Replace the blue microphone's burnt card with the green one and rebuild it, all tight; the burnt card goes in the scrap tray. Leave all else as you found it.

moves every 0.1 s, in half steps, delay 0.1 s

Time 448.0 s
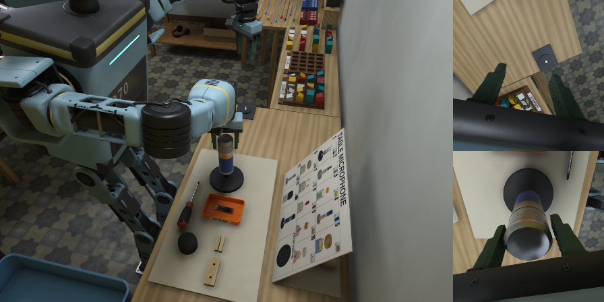C545 R497674434500600502402501480060e471596365 L515632505500600500439500579060e477581572

R500502500498390500500
R500500500498390500500
R500500500500390500500
R500500500500390500500
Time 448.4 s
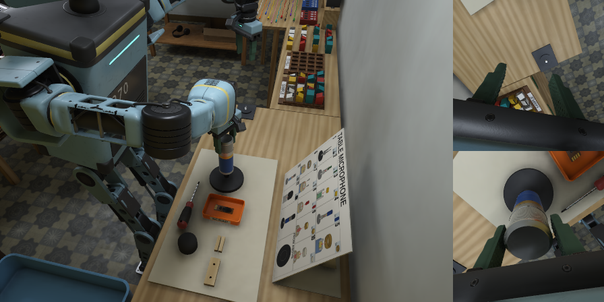C545 R497675434501600501450501414060e471597365 L515632505500600500439500579060e477581572

R500500500500396500494
R500500500500436502500
R500500500498478502494
hold
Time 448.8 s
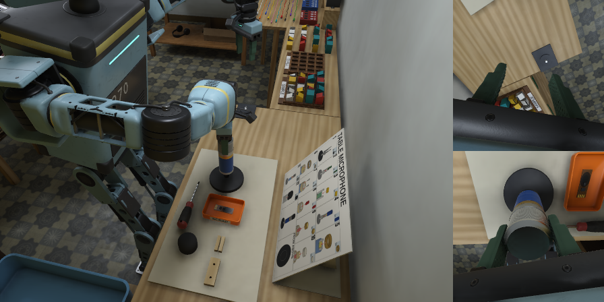C545 R497675434500600502497502400053e471598364 L515632505500600500439500579060e477581572

R500500500500500500494
hold
R500500500500508500494
R500500500500548498500e500492502
R500500500500590498500
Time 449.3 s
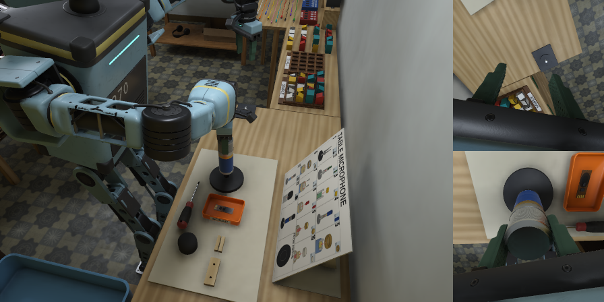C545 R497675434500600501495501400052e471598365 L515632505500600500439500579060e477581572

R500500500500610500500
R500502500502612500500
R500502500502612500500e500496500
R500502500500614500500
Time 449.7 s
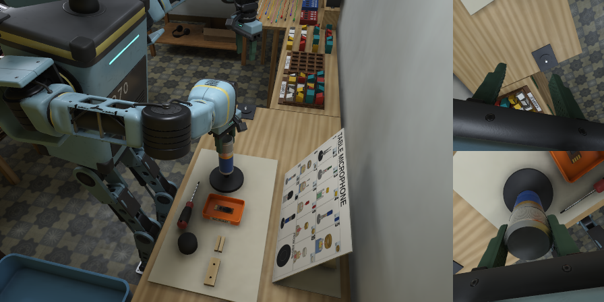C545 R497675434500600501421501439052e471597365 L515632505500600500439500579060e477581572

R500502500500614498500
R500502500500612498500
R500502500500612498500
R500504500500612498500e500494500
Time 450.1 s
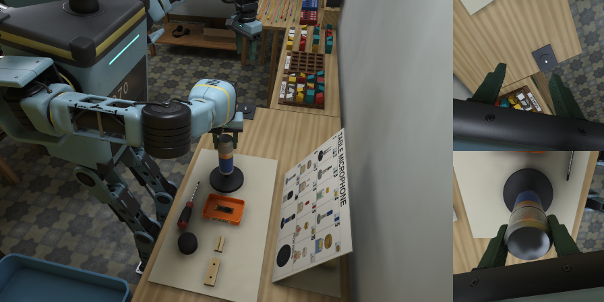C545 R497675434500600501400499510052e471597365 L515632505500600500439500579060e477581572

R500504500500612498500
R500504500500612498500
R500504500500612498500
R500504500500614498500e502496502
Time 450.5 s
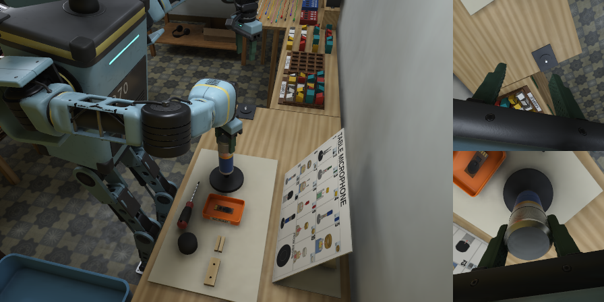C545 R497675434500600502451498587052e471596365 L515632505500600500439500579060e477581572

R500506500500614500500
R500506500500612500500
R500506500500612500500
R498506500500610500500e500496504
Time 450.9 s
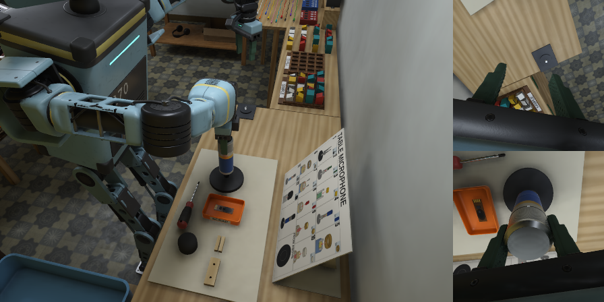C545 R497675434500600502524498597052e471596365 L515632505500600500439500579060e477582572

R498506500500594500500
R500508500500578500500
R500508500500570500500
R500508500500570500500
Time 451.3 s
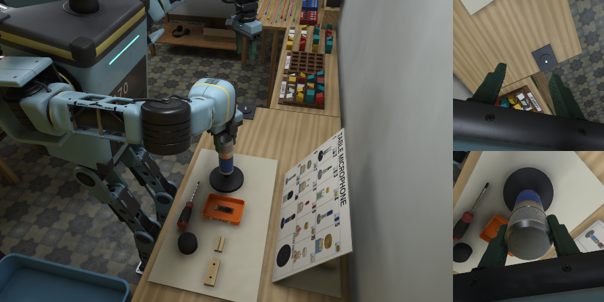C545 R497675434500600501585499552053e471595366 L515632505500600500439500579060e477581572

R500508500500572500500
R500506500500568500500e500496502
R500506500502544500500
R500504500
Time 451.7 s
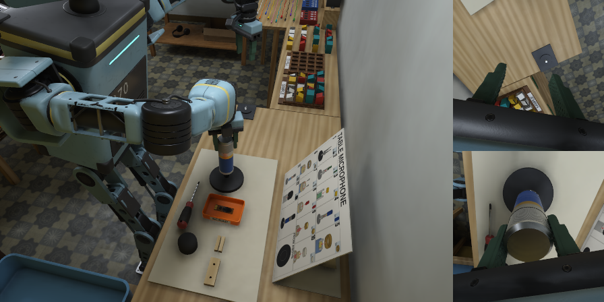C545 R497676434500600501600500507052e471595366 L515632505500600500439500579060e477581572

hold
hold
R500500500500500500500
hold
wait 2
